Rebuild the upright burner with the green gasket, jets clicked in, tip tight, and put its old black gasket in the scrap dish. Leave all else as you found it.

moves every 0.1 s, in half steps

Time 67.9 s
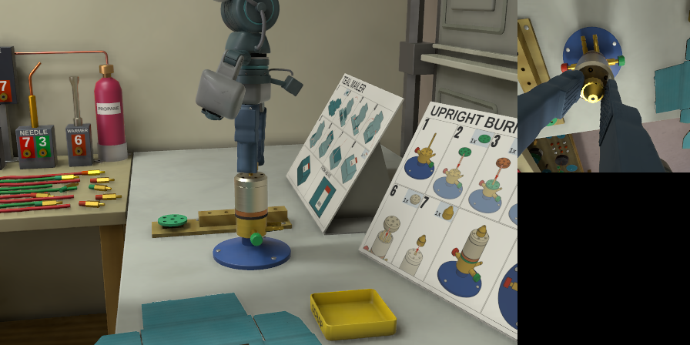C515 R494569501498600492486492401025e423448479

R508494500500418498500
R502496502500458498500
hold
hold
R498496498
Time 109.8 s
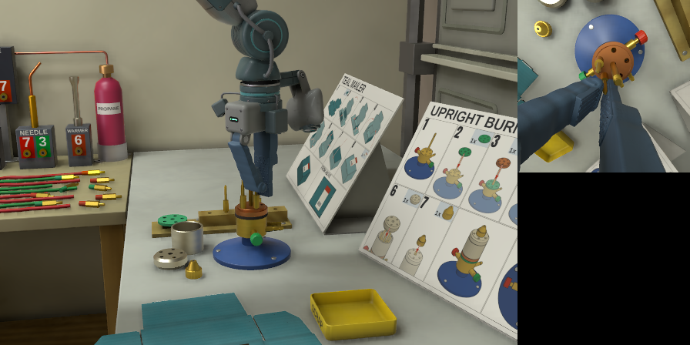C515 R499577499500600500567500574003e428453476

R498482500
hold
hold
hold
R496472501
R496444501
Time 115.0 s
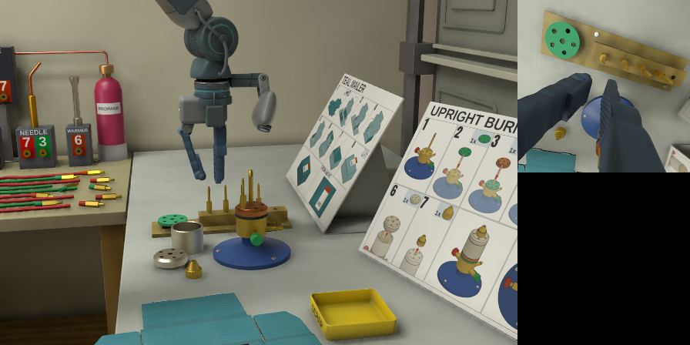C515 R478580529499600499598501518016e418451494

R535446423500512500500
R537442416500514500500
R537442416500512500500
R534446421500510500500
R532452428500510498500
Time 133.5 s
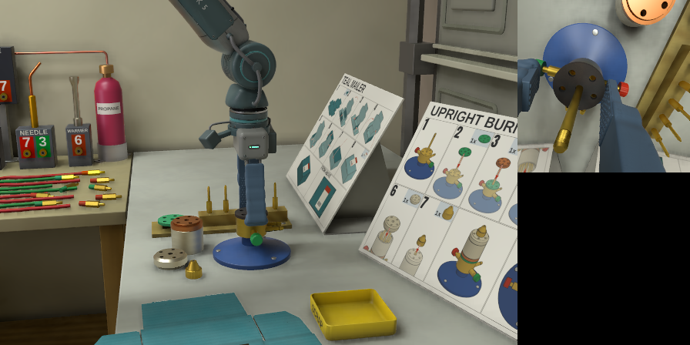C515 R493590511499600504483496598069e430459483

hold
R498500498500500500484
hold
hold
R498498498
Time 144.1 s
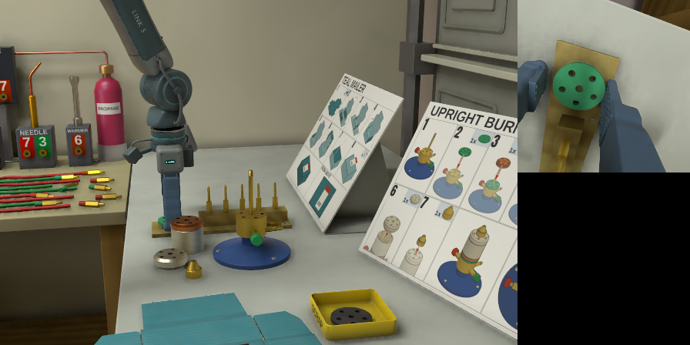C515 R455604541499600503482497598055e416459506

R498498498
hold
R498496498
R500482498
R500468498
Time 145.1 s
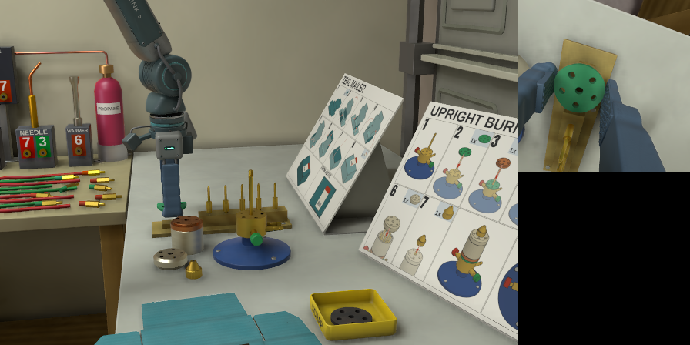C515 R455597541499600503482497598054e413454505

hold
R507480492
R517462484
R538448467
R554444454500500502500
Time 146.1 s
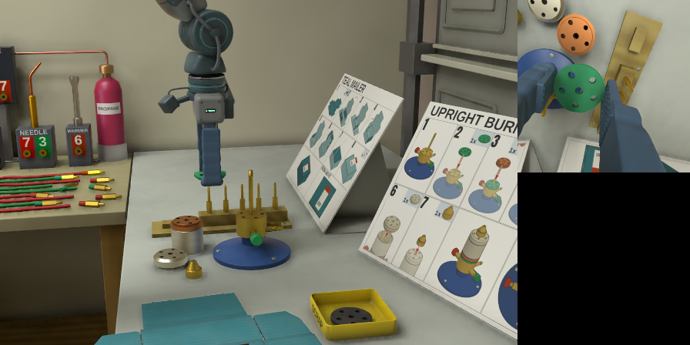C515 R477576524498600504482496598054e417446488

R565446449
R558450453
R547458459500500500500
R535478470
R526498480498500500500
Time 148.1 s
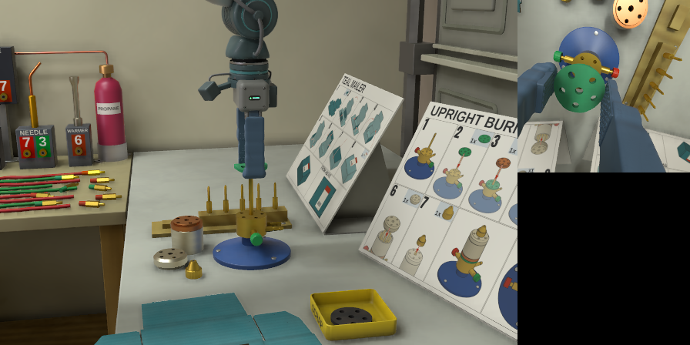C515 R493571511498600503482496598054e423449481

R496516501
R496514501
R498512500
R498508498
hold
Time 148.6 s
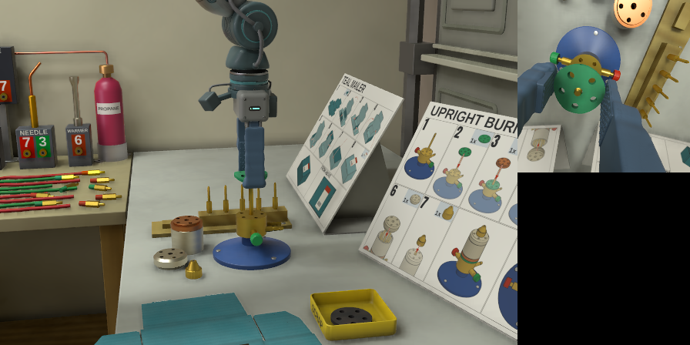C515 R493575511498600503482496598054e425451481

hold
hold
R498514500
R498532500
R498548500
R498548500
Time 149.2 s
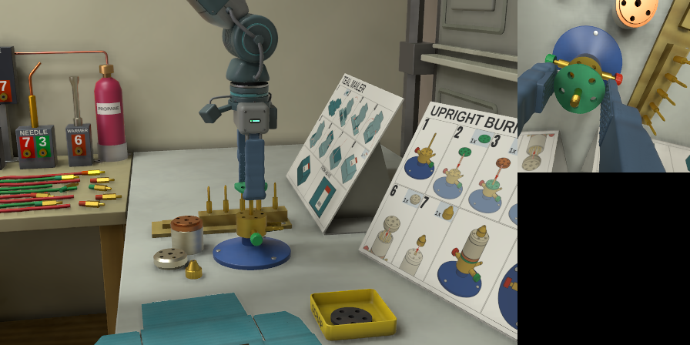C515 R493581511498600503482496598054e427455482

R496544499
R498532500
R498522500
R498514500
R498508498
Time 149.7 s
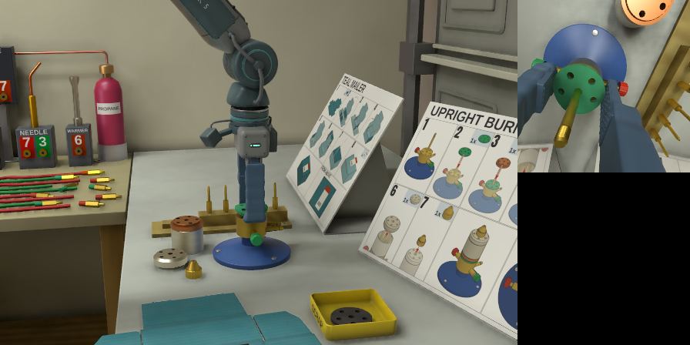C515 R493590511498600503482496598054e430460484

hold
hold
R498496500
R498496500500500500515
hold
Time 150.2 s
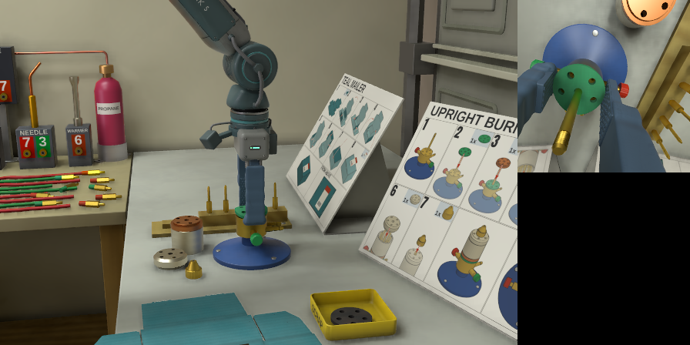C515 R493590511498600503482496598054e430460484

hold
hold
hold
R497498503
hold
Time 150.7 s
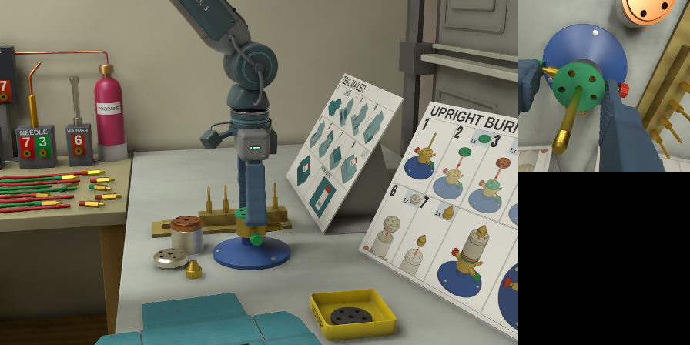C515 R493590511498600503482496598069e430460484

hold
hold
R498476500
R496456501
R486448503
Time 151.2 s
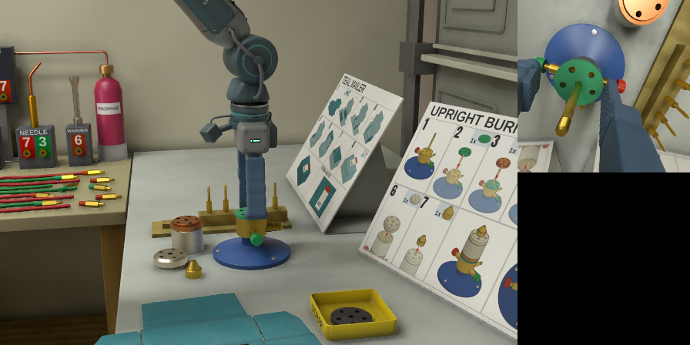C515 R493586512498600503482496598069e429457483

R475458505502500500500
R453478510
R433498514502500500500
R416512520504500499500
R408516521
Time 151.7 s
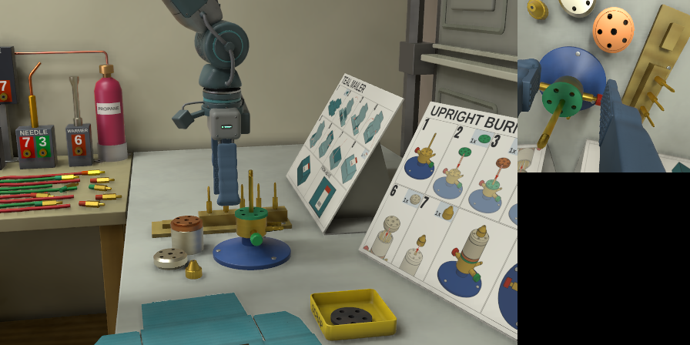C515 R479583515498600505482494598069e421448484

R416518518
R432518515502500502500
R455520508504500501500
R476518503
R490510500
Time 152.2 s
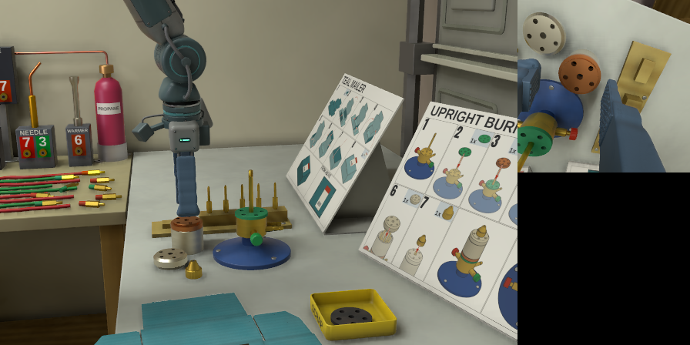C515 R464588518499600508482492598069e417446488

hold
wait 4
R500498498
hold
hold
hold
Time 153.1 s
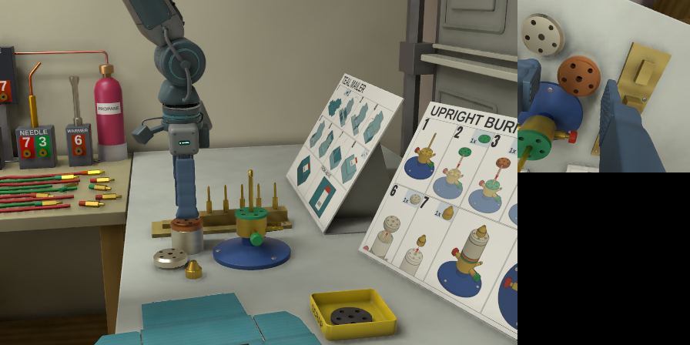C515 R464589518498600508483492598069e417446488

R498518500
R500536498
R499538496
R499524494
R497510497
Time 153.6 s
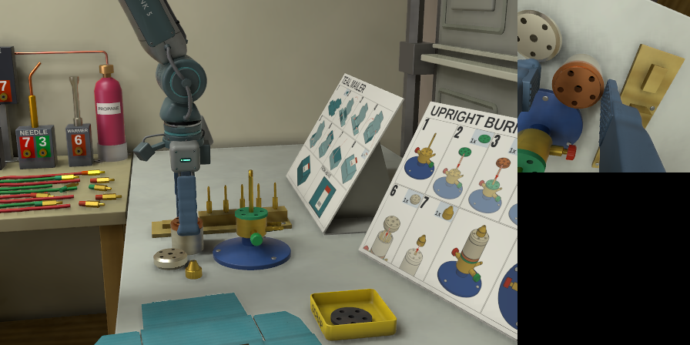C515 R464596518498600508482492598069e421451489

R498502498
hold
R498498498500500500460
R498498498500500500460
R498498498500500500460
R498496500500500500460
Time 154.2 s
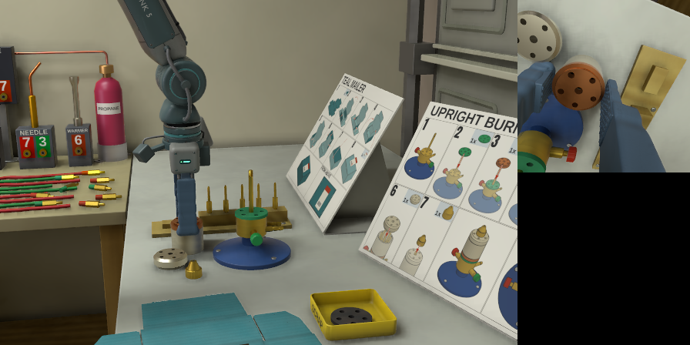C515 R464596517498600508482492598055e421451489

R498496500500500500490
R500496500500500498490
R500498498500500498490
hold
hold
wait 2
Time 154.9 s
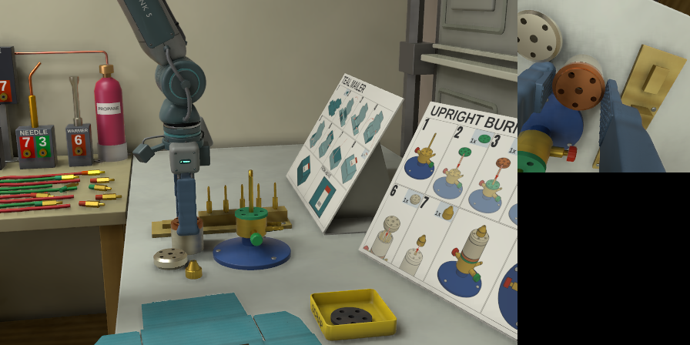C515 R465596517499600508482492598055e421451489

R500472500500500500500
R504442499
R519414494
R537402490
R563404487
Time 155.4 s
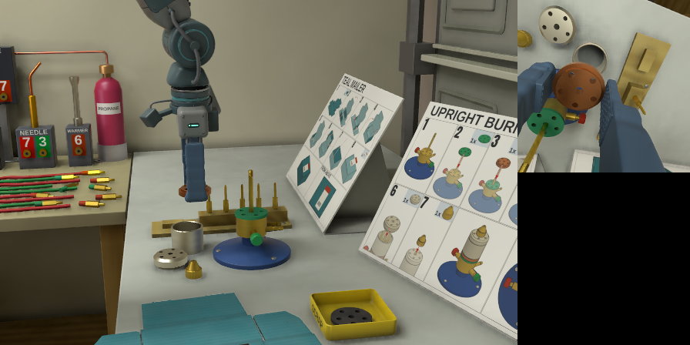C515 R470579516499600508483492598055e416443485

R578418483
R584434480500498500500
R578446481
R562464485
R545484490
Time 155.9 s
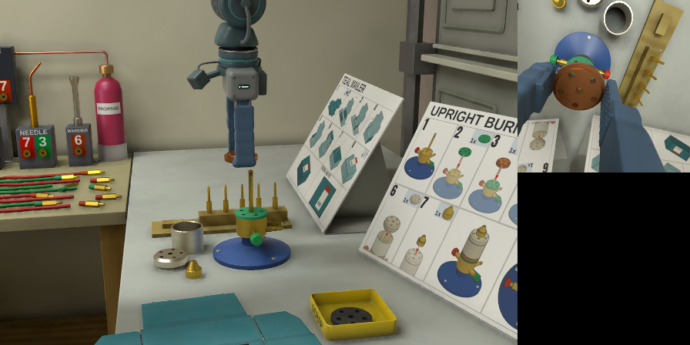C515 R489565512498600508482492598055e419444479

R525506495
R512520498
R502516500
hold
hold
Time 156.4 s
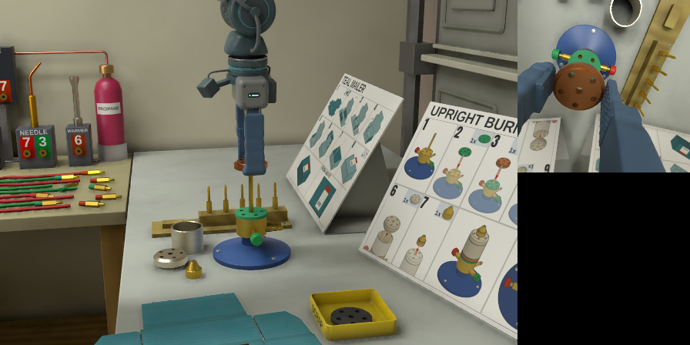C515 R493569511498600508482492598055e422447479

hold
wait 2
R498502498498498500500
R498508498
R498512500
R498510500
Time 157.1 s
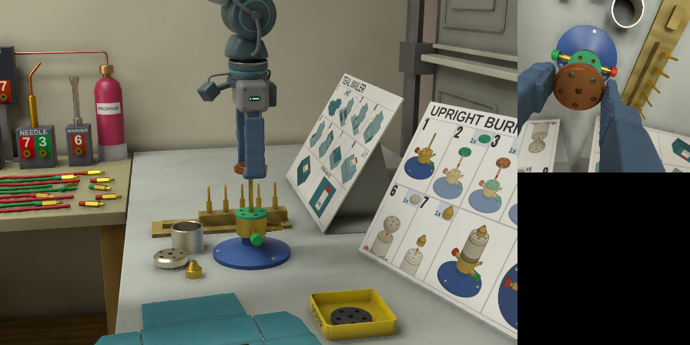C515 R493571511498600507481493598055e423448479

R496506501
hold
hold
hold
R498514498
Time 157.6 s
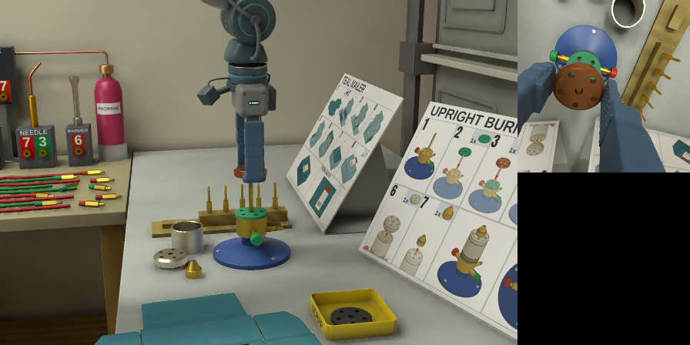C515 R493572511498600507481493598055e423449480

R498534498
R498550500
R498550500500502500500
R498544500
R498534498
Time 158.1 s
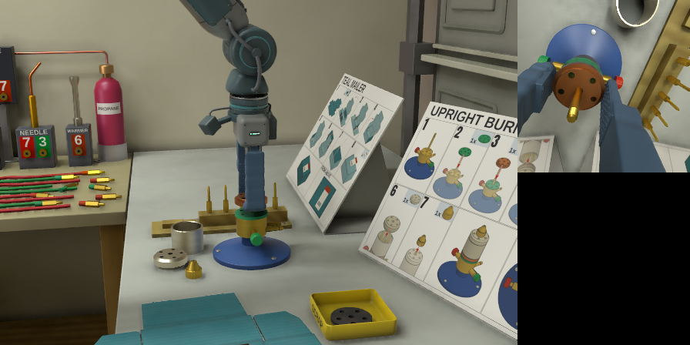C515 R493585511498600507482492598055e428455481

R498524498
R496516499
R498506500
hold
hold
R498500500500500500514
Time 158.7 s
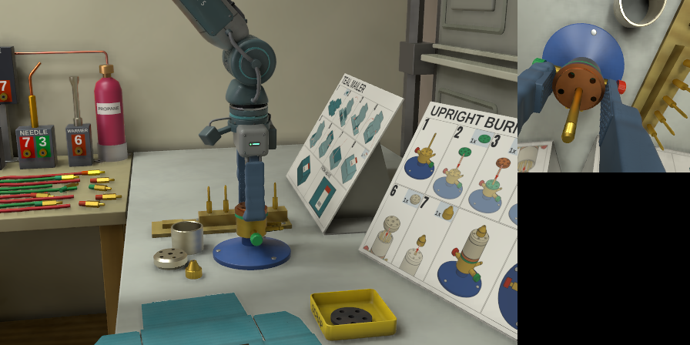C515 R493588511498600507482492598055e429458482

hold
hold
hold
hold
hold
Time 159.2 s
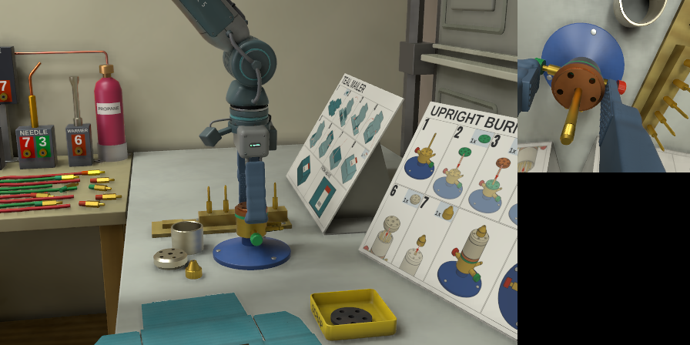C515 R493589511498600507482492598069e430458482

hold
hold
hold
R496482501
R497464503
R499438504500502498500
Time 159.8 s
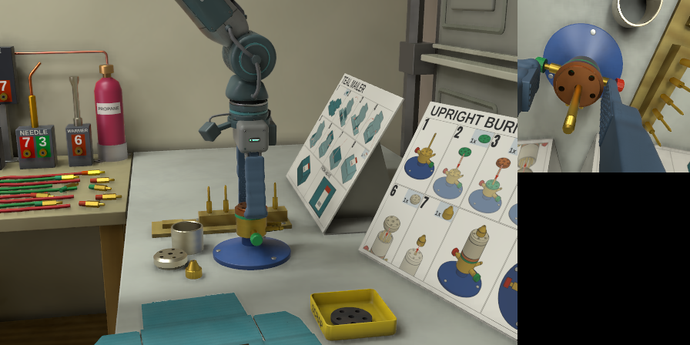C515 R493585512498600507482492598069e428456482

R499420504498504500500
R503416516498506500500
R510426529498510500460
R518452547496514501460
R528476564496516499460
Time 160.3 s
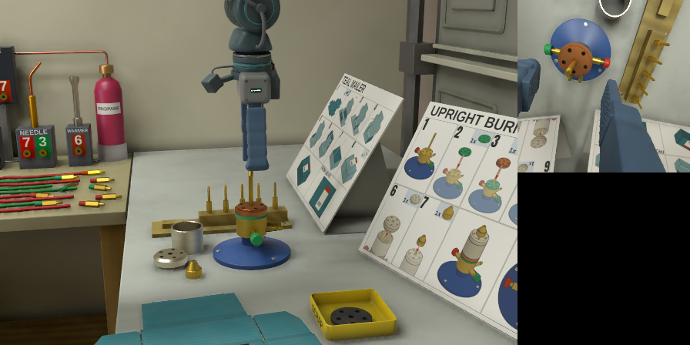C515 R495567517499600506489494599069e423450483

R533506579494516499500
R537524588496518499466
R535536587496518499500
R533540577498516498500
R522548557498512498500
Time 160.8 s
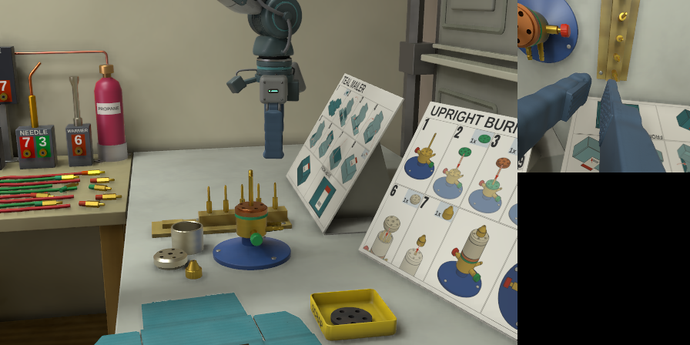C515 R505573539499600501505499600017e430469496

R513554534498510498500
R505546515500506498500
R503532505502504498500
R500514500
hold
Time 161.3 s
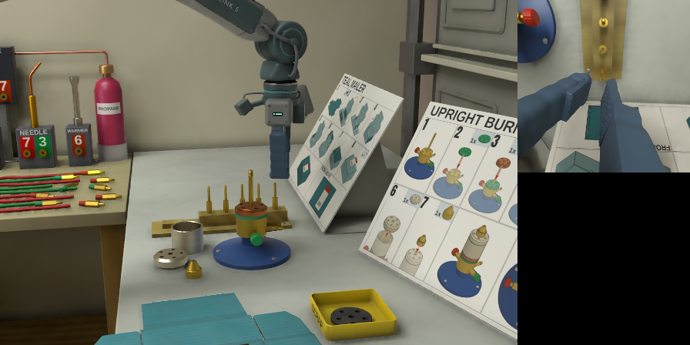C515 R508584544500600499511501599017e432480500

R498498498
hold
R498500498
R498512498
R498526498
R498532500
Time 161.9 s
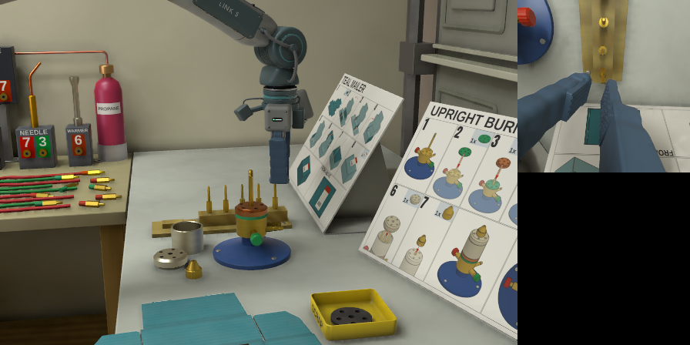C515 R508587544500600500511500599017e433482500

R498530498
R497522497
R497514495
hold
hold
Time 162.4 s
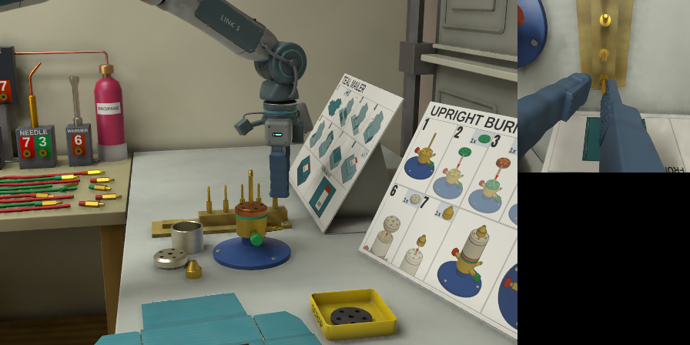C515 R507593543500600500511500599017e434485501

hold
R498498498500500500484
hold
hold
hold
hold
